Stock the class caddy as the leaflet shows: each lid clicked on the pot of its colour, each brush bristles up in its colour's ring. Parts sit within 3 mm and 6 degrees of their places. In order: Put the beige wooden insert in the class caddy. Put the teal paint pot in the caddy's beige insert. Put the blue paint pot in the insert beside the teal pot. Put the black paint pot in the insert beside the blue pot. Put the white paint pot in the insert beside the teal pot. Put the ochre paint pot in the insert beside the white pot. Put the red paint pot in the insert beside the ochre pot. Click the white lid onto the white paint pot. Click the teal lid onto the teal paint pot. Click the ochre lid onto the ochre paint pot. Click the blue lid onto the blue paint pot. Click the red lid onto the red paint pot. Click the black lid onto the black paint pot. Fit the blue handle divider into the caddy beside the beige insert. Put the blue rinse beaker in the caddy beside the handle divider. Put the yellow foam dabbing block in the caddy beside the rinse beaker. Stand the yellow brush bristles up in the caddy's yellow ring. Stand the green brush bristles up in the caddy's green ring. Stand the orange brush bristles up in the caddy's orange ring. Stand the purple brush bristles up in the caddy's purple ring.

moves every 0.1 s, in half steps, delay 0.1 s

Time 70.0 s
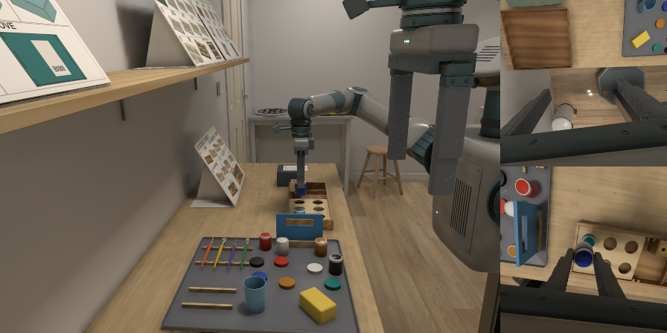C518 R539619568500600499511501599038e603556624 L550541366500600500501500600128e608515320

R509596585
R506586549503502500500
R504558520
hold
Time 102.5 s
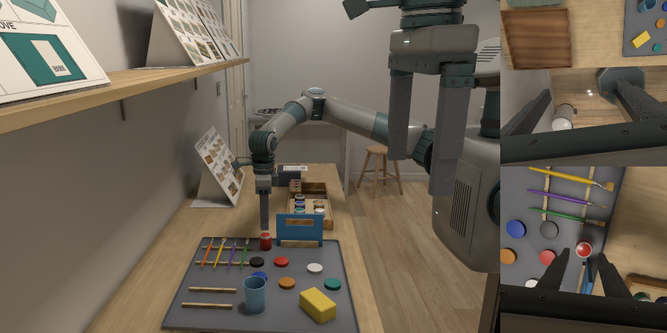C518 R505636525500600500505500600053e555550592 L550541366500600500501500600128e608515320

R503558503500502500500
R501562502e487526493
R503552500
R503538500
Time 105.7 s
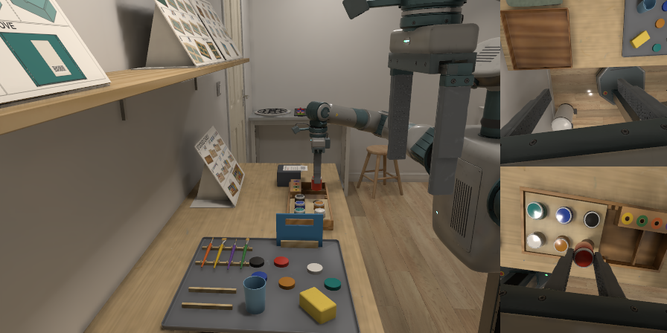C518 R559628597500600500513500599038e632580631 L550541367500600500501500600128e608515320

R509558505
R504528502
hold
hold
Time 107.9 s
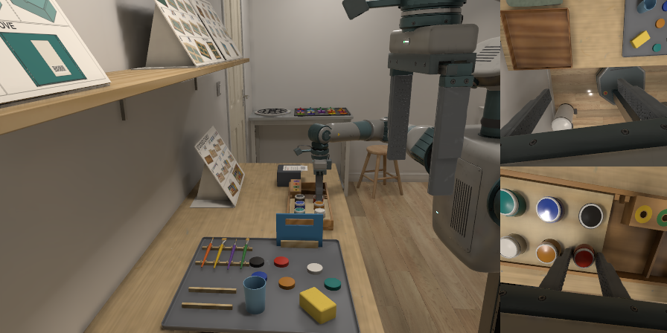C518 R560647598500600500513500599047e639585631 L550541367500600500501500600128e608515320

R502482499
R502454499
R499418483
R492390455
R485384417500498500500
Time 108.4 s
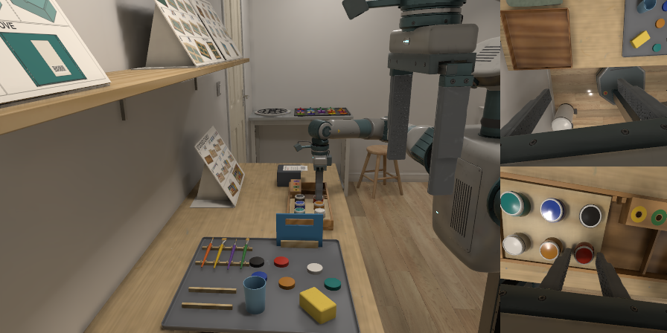C518 R560641597499600500513500599047e638584631 L550541367500600500501500600128e608515320

R477398380
R473424352500496500503
R472450335e363388474
R470470326499496498500e352380460
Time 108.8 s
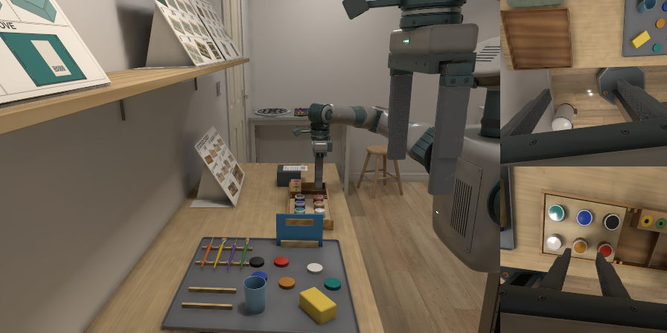C518 R557624581499600501512500599050e624573631 L550541367500600500501500600128e608515320

R469484322e343378442
R468494320e335386422
R468498320497496500500e333398404
R468502320497496500503e333410388
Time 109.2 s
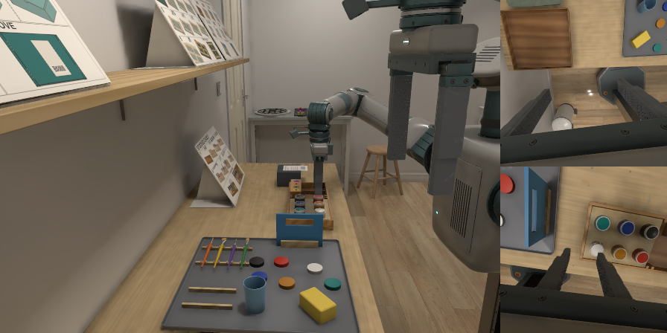C518 R551620552499600501510499599050e598553622 L550541366500600500501500600128e608515320

R468504320e339422373
R468510323497496500503e346436360
R468516326e356454354
R471530333e368476352
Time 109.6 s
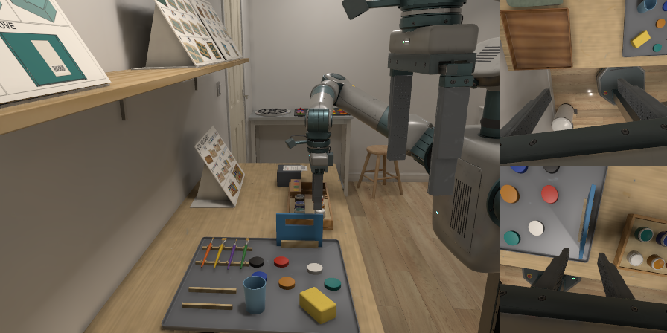C518 R545621523500600502508498600055e571538601 L550541366500600500501500600128e608515320

R473548345496498501500e382498356
R479564375e404518377
R485572414496498501500e429532416
R492560452
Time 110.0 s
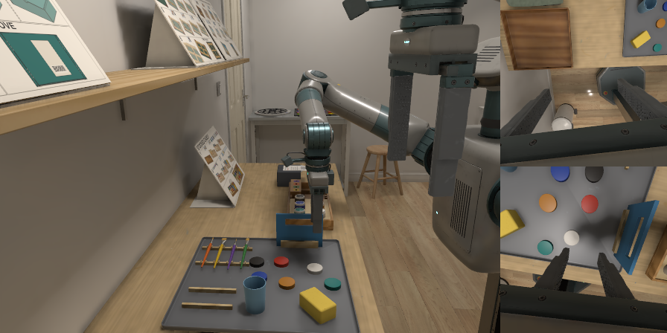C518 R541627497500600502506498600055e550535577 L550542366500600500501500600128e608515320

R496538480
hold
hold
hold
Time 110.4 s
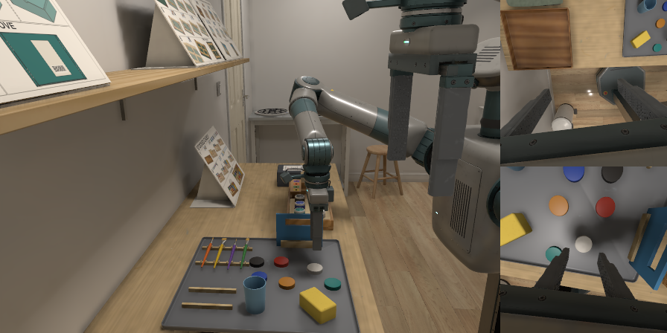C518 R540635491500600500506500600055e545539571 L550542366500600500501500600128e608515320

R501500502
hold
hold
R503500503
R502500506
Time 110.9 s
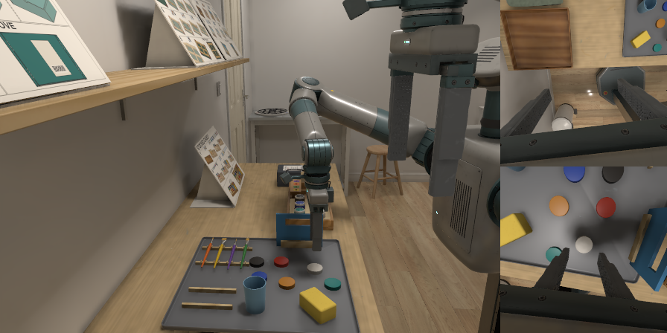C518 R540635491500600500506500600055e545539571 L550542366500600500501500600128e608515320

hold
hold
hold
hold
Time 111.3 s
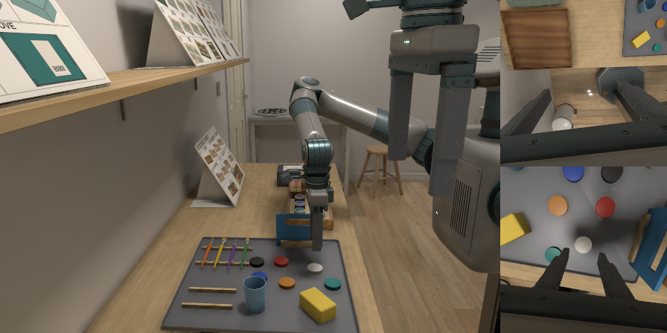C518 R540636491500600500506500600055e545539571 L550542366500600500501500600128e608515320

R503528500500498500500
R502558499
R502588499
R500598500e469564481
R501586502e475554482
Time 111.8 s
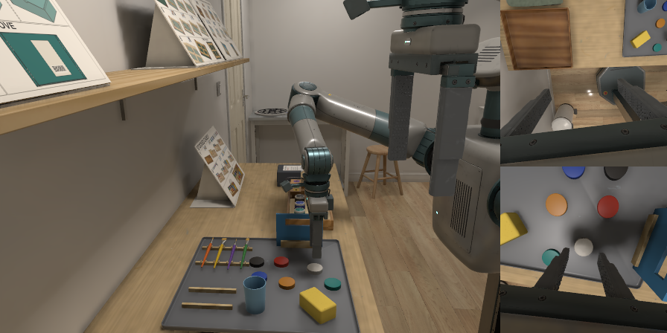C518 R540643491500600500505500600055e542544570 L550542366500600500501500600128e608515320

R503562503
R503534503
R504514502500500500460
R503504500500500500460
